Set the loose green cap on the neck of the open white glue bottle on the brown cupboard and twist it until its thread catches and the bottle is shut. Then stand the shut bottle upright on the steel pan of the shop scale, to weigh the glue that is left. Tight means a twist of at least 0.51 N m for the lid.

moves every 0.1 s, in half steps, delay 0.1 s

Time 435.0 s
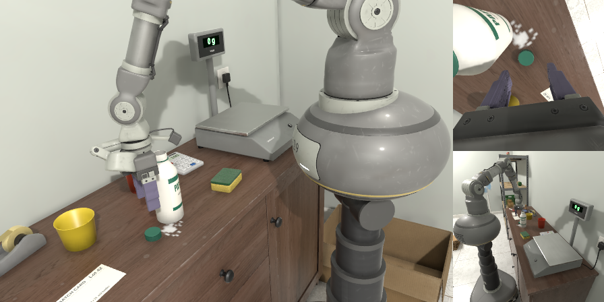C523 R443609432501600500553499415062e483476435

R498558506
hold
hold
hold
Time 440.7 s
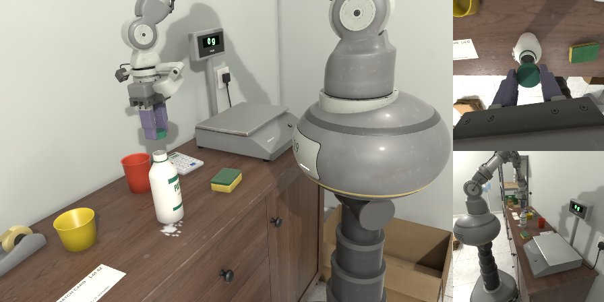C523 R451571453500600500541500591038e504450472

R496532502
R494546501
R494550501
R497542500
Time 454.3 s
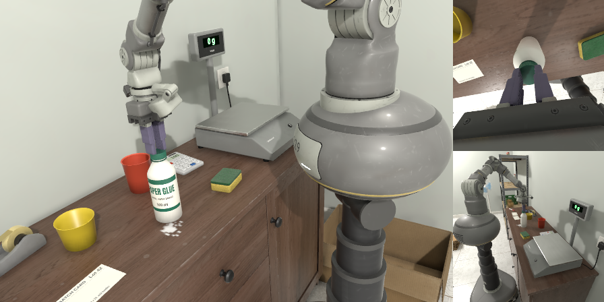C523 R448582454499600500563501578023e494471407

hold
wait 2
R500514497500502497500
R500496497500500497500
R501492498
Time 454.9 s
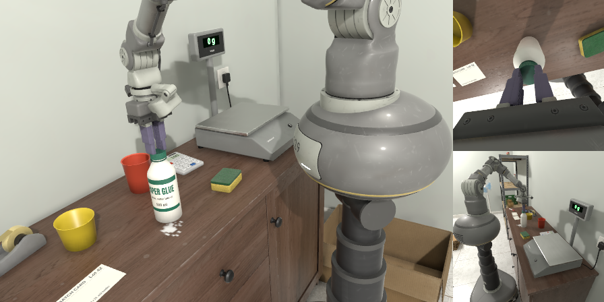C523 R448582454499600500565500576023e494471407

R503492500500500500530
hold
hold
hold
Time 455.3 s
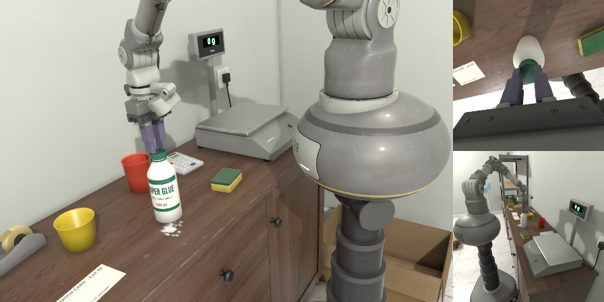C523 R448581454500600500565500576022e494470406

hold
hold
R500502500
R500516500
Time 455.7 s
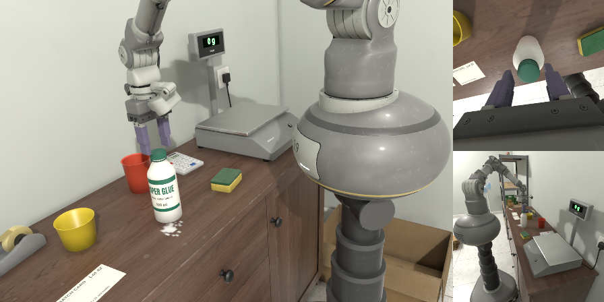C523 R448581454500600500565500576053e494470406

R501530498
R501532498
R500524500
hold
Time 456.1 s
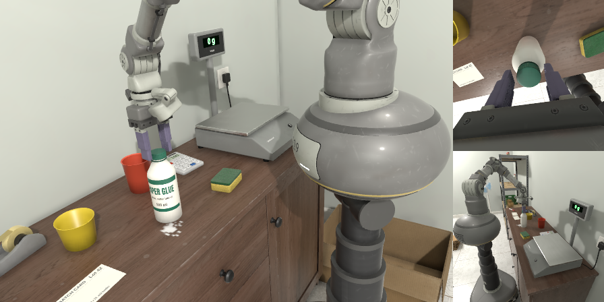C523 R448585454500600500565500576053e493472407

hold
hold
R500500500499500502460
R501500498499500502460
R500500500500500500460
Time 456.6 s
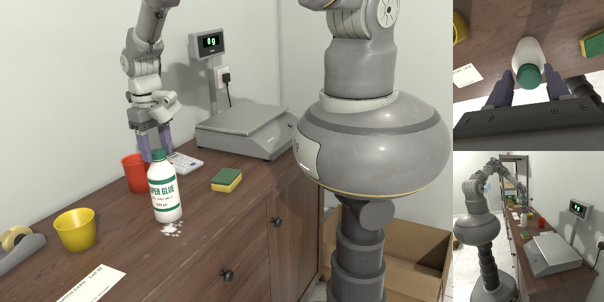C523 R448586454500600500565500576053e493473407

hold
R500500500500500500460
R502500501500500500490
R502500501500500500490
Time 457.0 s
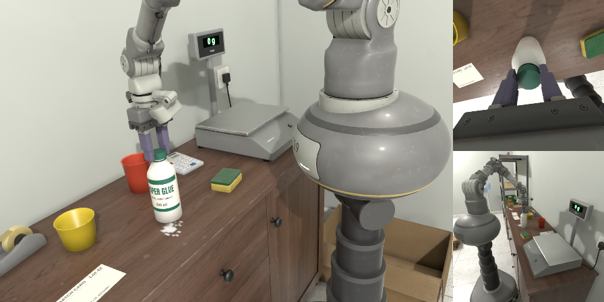C523 R448586454500600500565500576038e493473407

R500500500500500500490
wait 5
R502478501
R502454501
R502414501e530454488
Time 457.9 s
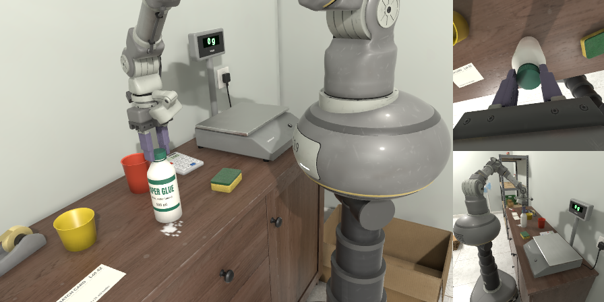C523 R448585454500600500565500576038e493472407

R503382503
R507360513500494500500
R516354531500486500500
R531368561500480500500
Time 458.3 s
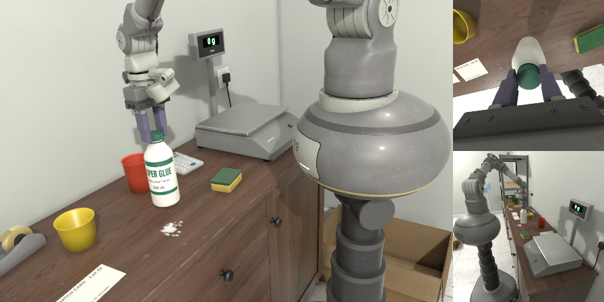C523 R449568455500600500564500577038e500461406

R545390588500476500500
R557424611500476500500
R564454627500476500500
R570476636500476500500
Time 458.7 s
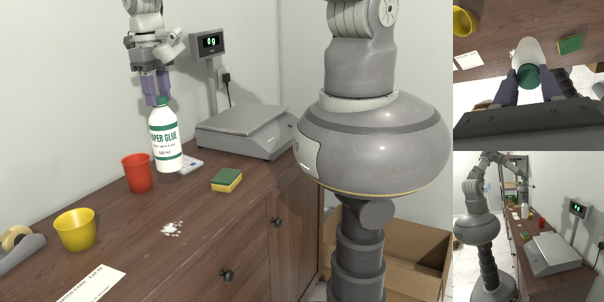C523 R454553466500600499555501584038e504452412

R572488640501476498500
R572494640501476498500
R572496640501474498500
R572498640502476501500
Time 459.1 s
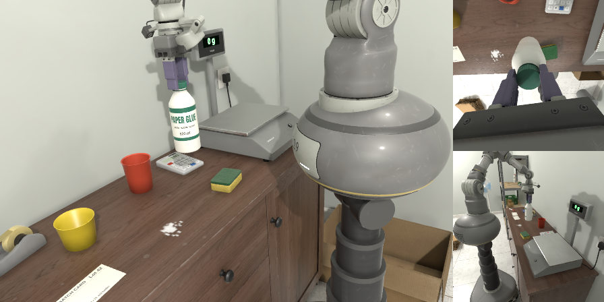C523 R464550487500600499544501590038e503448426

R572498640502476501500
R572496640502476501500e489506602
R572496640500476500500e491512603
R570496639501476498500e494516606
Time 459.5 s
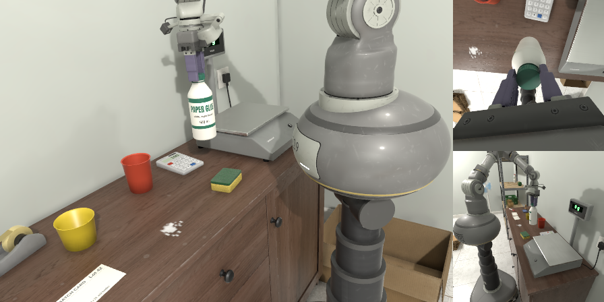C523 R476550512500600499530501596038e501447446

R570498639501476498500e501516609
R573498639503476500500e506518610
R573498639502476501500
R572496640502476501500
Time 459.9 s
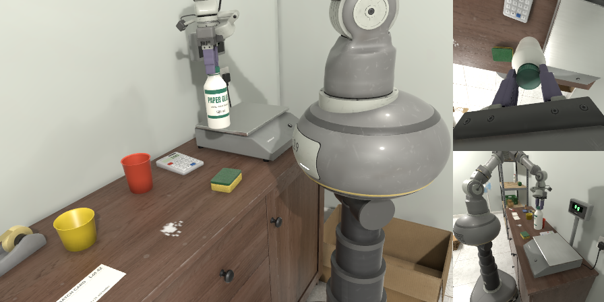C523 R487551533500600499517501599038e501450464

R572496640502476501500
R572496640502476501500
R570498639502474501500
R569500634502474501500
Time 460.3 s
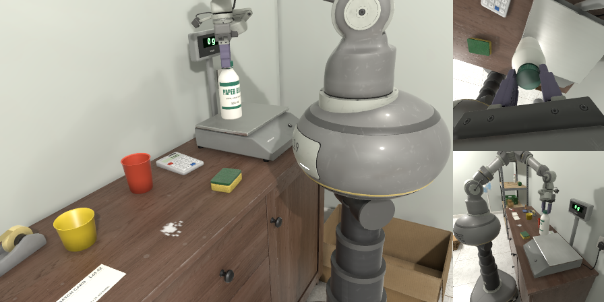C523 R496551552500600499505501600038e503454478

R566506625503476500500
R553522603503484500500
R541536577
R523542547
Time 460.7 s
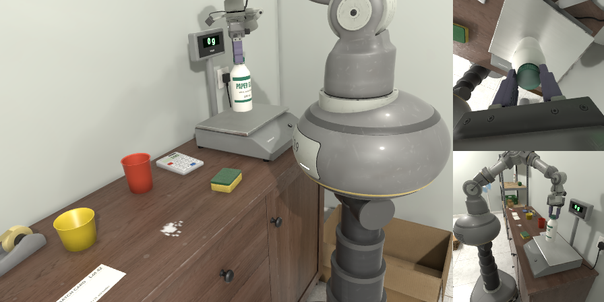C523 R507553574500600499492501600038e509463497

R511538524
R504530508500500500500
R502522501
R498514499
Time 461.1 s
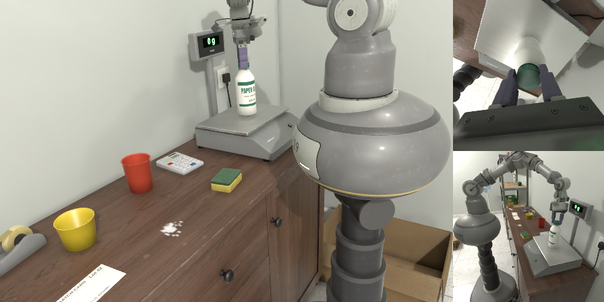C523 R509558579500600500491500600038e510466501

R500504500
hold
hold
R500506500500500500532
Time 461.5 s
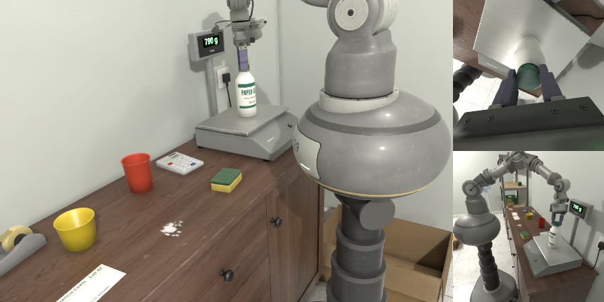C523 R509560579500600499491501600038e510467501

hold
hold
R498506499
hold
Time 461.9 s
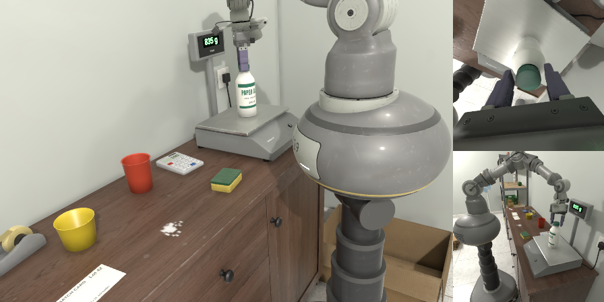C523 R509560579500600499491501600063e510468502

hold
R500482500
R500448500
R511414493
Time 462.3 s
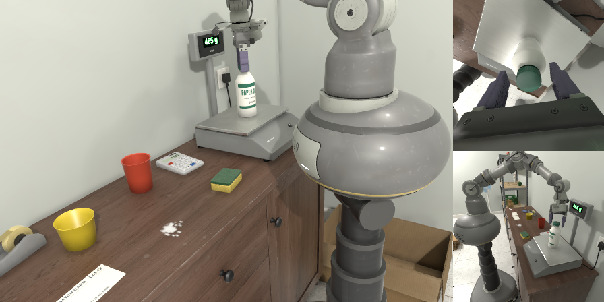C523 R509560579500600499491501600070e510467501

R526390480
R545398467
R559424455e521434455
R558454457
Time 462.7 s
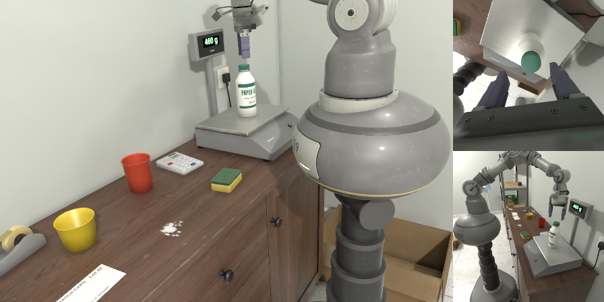C523 R513544576500600500491500600070e513456495

hold
R520492485
hold
hold
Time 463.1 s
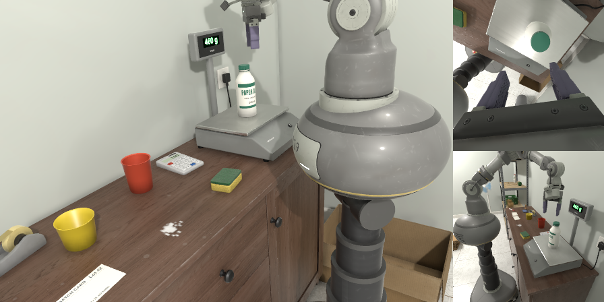C523 R519540571500600500491500600070e514453492

hold
hold
hold
hold
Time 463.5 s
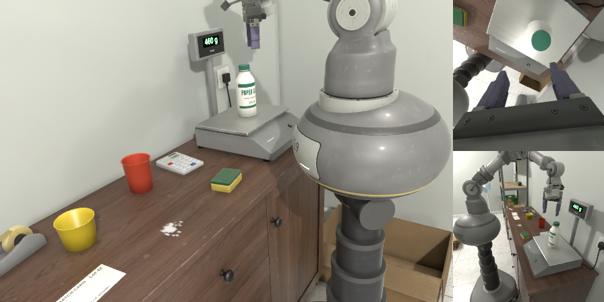C523 R519541571500600499491501600070e514453492

hold
hold
hold
hold
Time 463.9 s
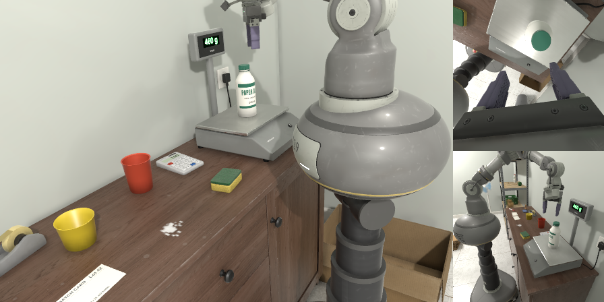C523 R519541571500600499491501600070e514453492

done
